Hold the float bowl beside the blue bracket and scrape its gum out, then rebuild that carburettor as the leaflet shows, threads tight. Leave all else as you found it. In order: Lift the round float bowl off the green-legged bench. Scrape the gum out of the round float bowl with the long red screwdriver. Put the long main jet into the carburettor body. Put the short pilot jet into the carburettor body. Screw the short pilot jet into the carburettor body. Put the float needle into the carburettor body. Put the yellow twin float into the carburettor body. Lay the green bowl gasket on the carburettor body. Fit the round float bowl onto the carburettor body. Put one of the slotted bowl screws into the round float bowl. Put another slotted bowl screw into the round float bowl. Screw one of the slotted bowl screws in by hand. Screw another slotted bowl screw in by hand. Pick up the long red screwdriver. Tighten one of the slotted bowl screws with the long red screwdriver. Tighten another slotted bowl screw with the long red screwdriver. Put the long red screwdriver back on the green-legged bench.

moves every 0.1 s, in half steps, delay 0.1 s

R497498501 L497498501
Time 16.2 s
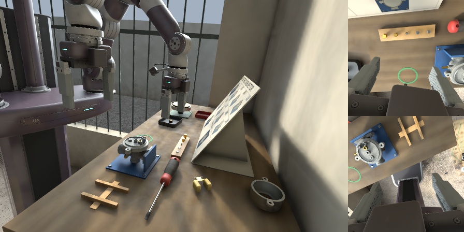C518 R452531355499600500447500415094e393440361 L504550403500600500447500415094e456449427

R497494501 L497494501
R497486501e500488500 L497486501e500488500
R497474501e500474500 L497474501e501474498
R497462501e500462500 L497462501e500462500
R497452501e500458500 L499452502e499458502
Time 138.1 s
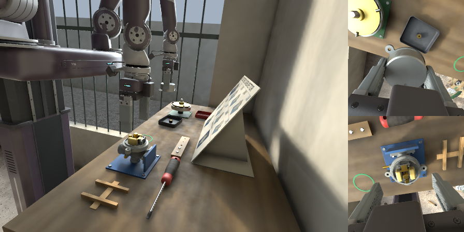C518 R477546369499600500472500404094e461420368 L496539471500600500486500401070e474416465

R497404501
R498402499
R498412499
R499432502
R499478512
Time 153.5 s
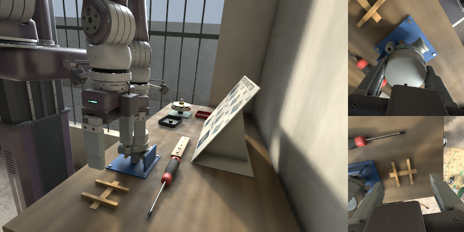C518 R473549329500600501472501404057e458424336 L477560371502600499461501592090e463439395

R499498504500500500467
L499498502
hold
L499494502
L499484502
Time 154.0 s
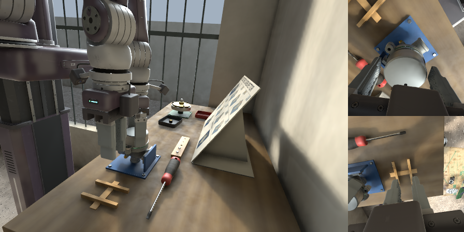C518 R473549329500600501472501404024e458424336 L478560371502600499461501592090e463439395

R503498509 L500472507500496500500
R512498525 L502462518499488502500
R526498550 L506460541499476502500
R542498576 L511466571500458500500
R554498594 L516472599502440501500
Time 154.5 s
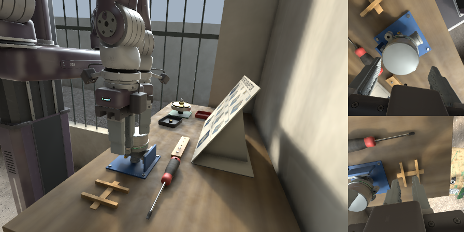C518 R479549338500600500472500404024e462425345 L479551379501600499444502583090e463430403

R561498605 L522478620502426501500
R562498611 L523482628500418500500
R563498612 L524484631500412500500
R561506608 L522484630502406501500
R559520602501498498500 L522484630502402501500
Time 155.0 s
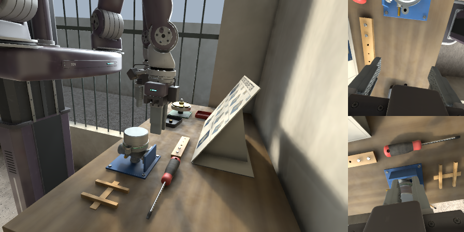C518 R497549367500600499472499404024e468429366 L485546412501600499402501520090e471422423

R553542595 L522482632502396501500
R549562587 L522482632502394501500
R542572573 L522482632502392501500
R532572556 L521484631502390501500
R518558537 L521484627502394501500
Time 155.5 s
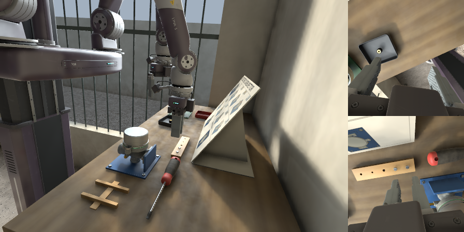C518 R510565388499600499473499404024e476448381 L491542448500600499430499428090e475417449

R507538517 L520484621502404501500
R501520506 L514486600503426499500
L508490569504450501500
L506492541503470499500
R499498497 L503496517503488499500
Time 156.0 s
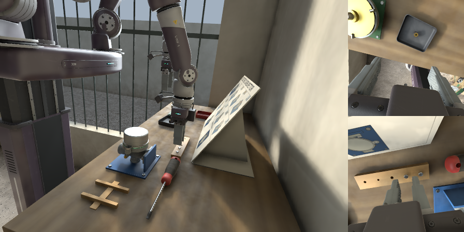C518 R511571391500600500473500404024e478454383 L495539470500600499484499401090e473416465

hold
hold
hold
hold
hold
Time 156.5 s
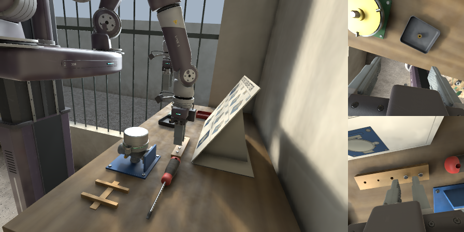C518 R511571391500600500473500404024e478454383 L496539471500600500485500401090e473416465

R496498495 L497498498
L496498495
hold
hold
hold
R494512501500502500500
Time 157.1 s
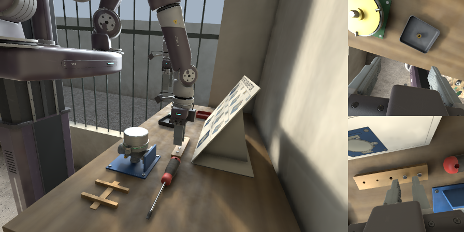C518 R511571390500600500473500404024e478453382 L496539471500600500485500401090e473416465

R493526503
R494526501
R496520499
R496512499
hold
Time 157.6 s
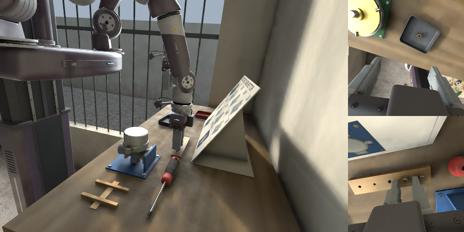C518 R510577391500600500472500404024e479458383 L496539471500600500485500401090e473416465

hold
R498498499502500501476
hold
hold
hold
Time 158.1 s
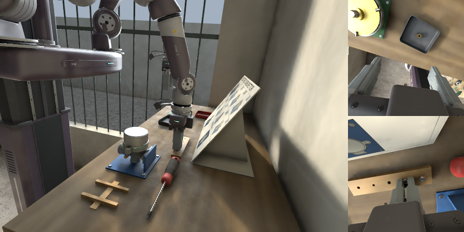C518 R510577391499600500472500404008e479459383 L496539471500600500485500401090e473416465

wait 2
R498492499
R498486499
R498478499
R497476498
R497476498
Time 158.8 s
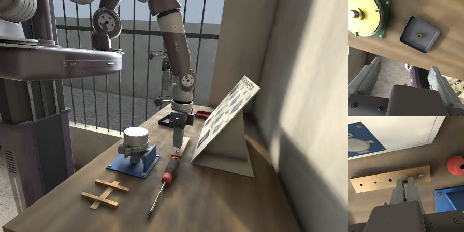C518 R510573391500600500472500404008e478455382 L496539471500600500485500401090e473416465

R498478499500504500500
R494466498500516500500
R491450496500534500500
R481432492500558500500
R468420487500578500500
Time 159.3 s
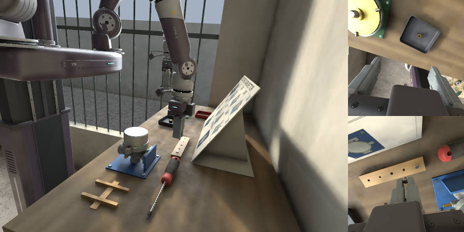C518 R508562390500600500448501414008e475444381 L496539471500600500485500401090e473416465

R450422480499586502500
R433432473501588503500
R418456467501590503500
R409478463499588502500
R416494466500570500500
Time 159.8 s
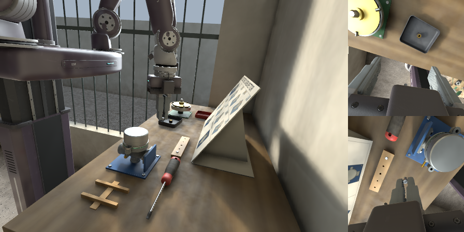C518 R490547383500600500402500480008e464426377 L495539471500600500485500401090e473416465

R429506473500550500500
R452510481499526502500
R475508490499508502500
R491504496
hold
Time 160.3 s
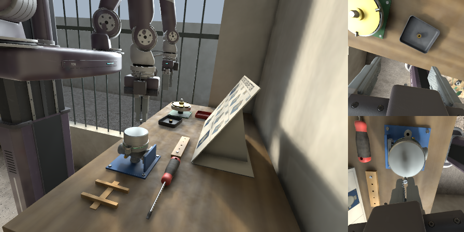C518 R479549379500600499400500504008e463425376 L496539471500600500485500401090e473416465

hold
hold
R499506509
R500512517503500499500
R501518516
R502524511
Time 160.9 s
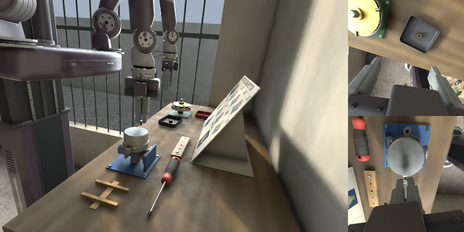C518 R479551381500600500400500504008e463426377 L495539471500600500485500401090e473416465

R498526506
R497524501
R497518498
R498512499
hold
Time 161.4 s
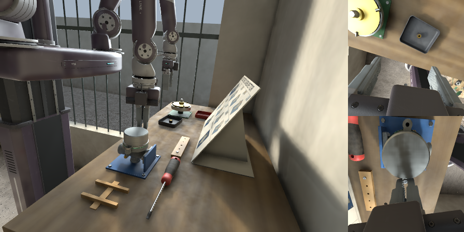C518 R480558382500600501400500504008e467433379 L496539471500600500485500401090e473416465

hold
hold
R497502498
R498504499
R498506499
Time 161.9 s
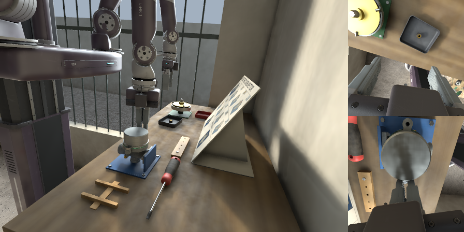C518 R480559382500600501400500504008e468433379 L496539471500600500485500401090e473416465

R498506499
R498504499
hold
hold
hold
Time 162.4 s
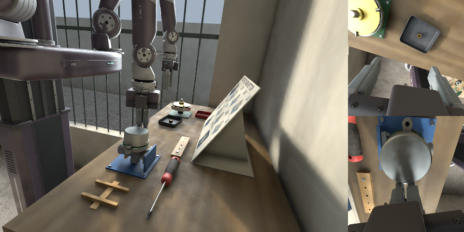C518 R480560383500600501400500504008e468434379 L496539471500600500485500401090e473416465

R498504496
R498506496
R497510498
R497514498
hold
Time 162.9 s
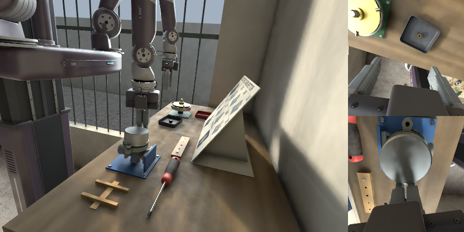C518 R480560383500600501400500504009e468435379 L495539471500600500485500401090e473416465

R499510497499504502500
R499508497500528500500
R502506497500552500500
R502506497499562502500
R502504497499560502500 L498498499
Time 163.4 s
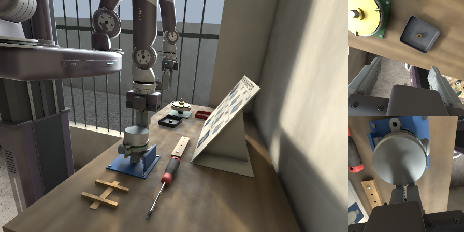C518 R481561382500600501406500535008e470435379 L495539471500600500485500401090e473416465

R499498497500538500500
R499492497500514500500
R498492499
hold
hold
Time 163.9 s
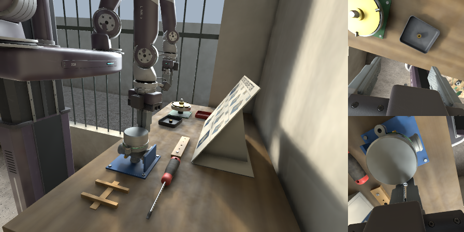C518 R481560382500600501413499550008e470434379 L496539471500600500485500401090e473416465

hold
R497498501498474499500
R493498503498446499500
R492498502500436500500
R493498500500440500500
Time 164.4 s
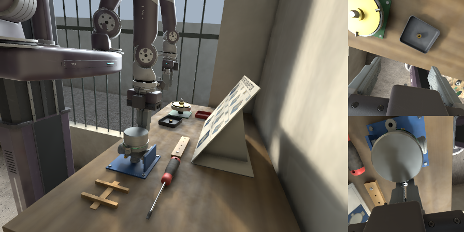C518 R480560383500600500402500520008e469434380 L496539471500600500485500401090e473416465

R496502499500462500500
R497506498
R498508499
R498508499
hold
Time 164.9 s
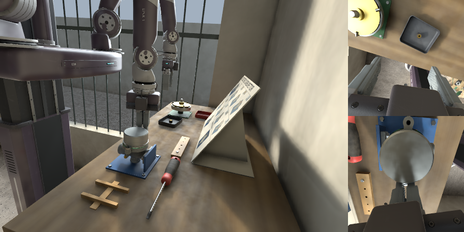C518 R480561383500600500400500504008e470436380 L496539471500600500485500401090e473416465

R498500499500504500500
R501500498500528500500
R501500498500552500500
R504500498501562498500
R502498497500560500500
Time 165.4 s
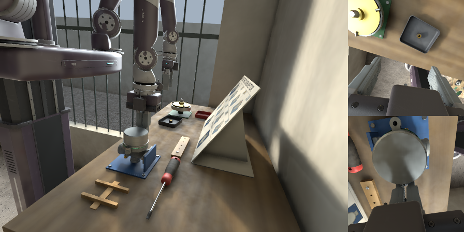C518 R481561382500600500406500534008e470436380 L496539471500600500485500401090e473416465

R501492498500538500500
R498486499500514500500
hold
R498496499
R498498499
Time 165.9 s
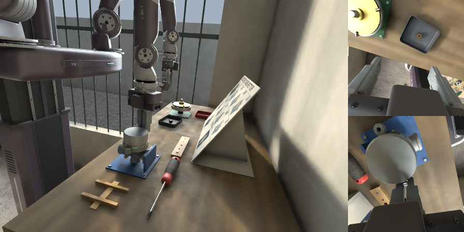C518 R481560382500600501413499550008e470434379 L496539471500600500485500401090e473416465

hold
hold
R495498497498474499500
R492498497498446499500
R491498499500436500500
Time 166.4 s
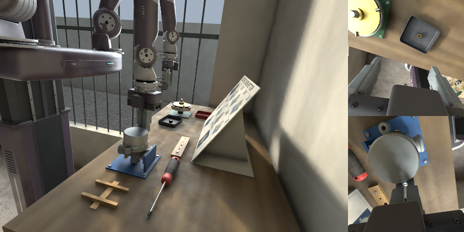C518 R481560382500600500405500532008e470434380 L496539471500600500485500401090e473416465

R491500499500440500500
R494502498500462500500
R497506498
R498508499
R498508499
